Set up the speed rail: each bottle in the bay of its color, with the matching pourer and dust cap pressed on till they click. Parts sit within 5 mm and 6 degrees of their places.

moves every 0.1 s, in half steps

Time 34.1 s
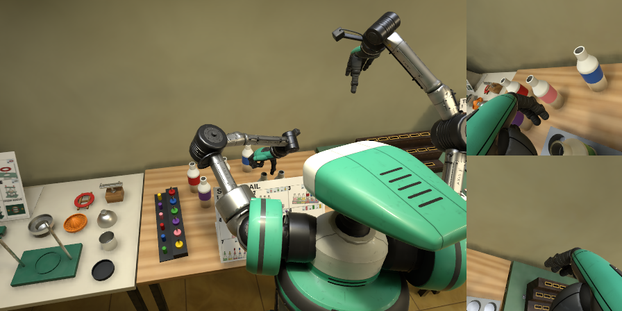C541 R593610469501600499518501598096t515488623i521606624m504606625r487607622l472604602e641612401 L528710474499600500584501445066t515494624i524413626m506413625r490459562l479461556e478637420

L443474536501506498500r500501503
L426490547501506498500r500500502l500500502
L416502551500504500500r500500501
L415508553500504500500l500500502e465514480
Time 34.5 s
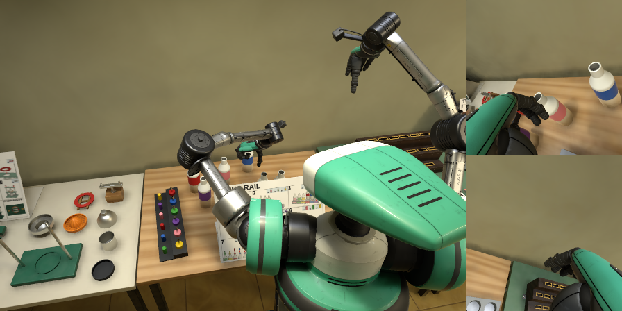C541 R593610469501600499518501598096t515488623i521606624m504606625r487607622l472604602e641612401 L513707483500600500581500442066t515494624i524413626m506413625r490460566l478461558e469638415

L415514553500504500500e468522483
L418516552502506501500e467534485
L422518547e473532487
L430514544503504499500e481518488
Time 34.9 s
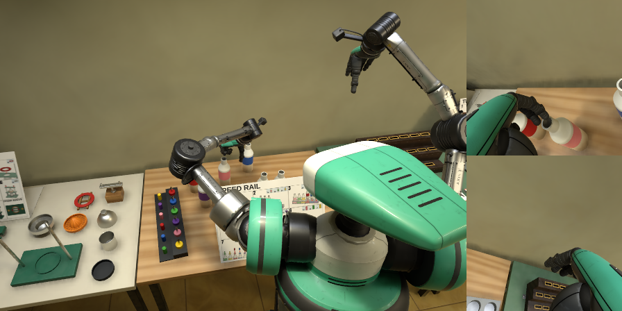C541 R593610469501600499518501598096t515488623i521606624m504606625r487607622l472604602e641612401 L495710493500600499579500439066t515494624i524413626m506413625r490460566l478461559e463644412

L447510533503504499500e491506495
L464508521e493506495
L483502511502502501500
hold
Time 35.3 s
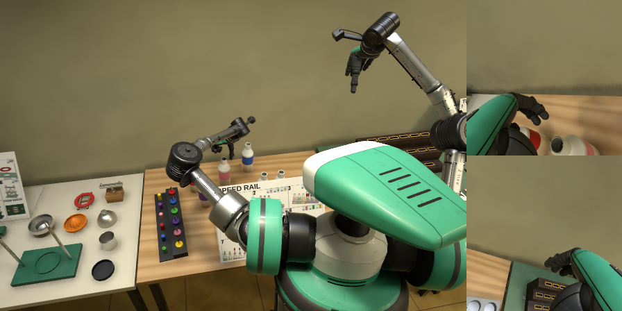C541 R593610469501600499518501598096t515488623i521606624m504606625r487607622l472604602e641612401 L487712498500600500578500437066t515494624i524413626m506413625r490460566l478461559e462645411

L502498501500500500500
hold
hold
L503516497
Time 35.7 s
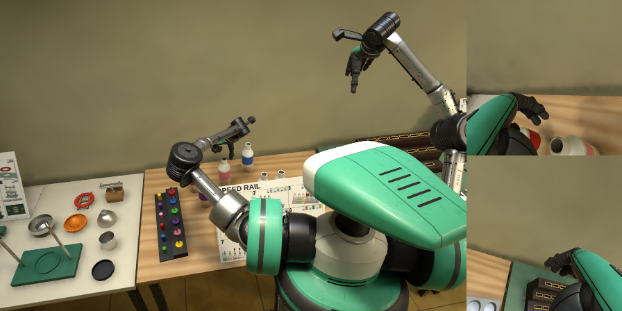C541 R593610469501600499518501598096t515488623i521606624m504606625r487607622l472604602e641612401 L487712498500600500578500437066t515494624i524413626m506413625r490460566l478461559e462645411

L503536497502500501500
L503560499
L502576501
L500576500e506538513
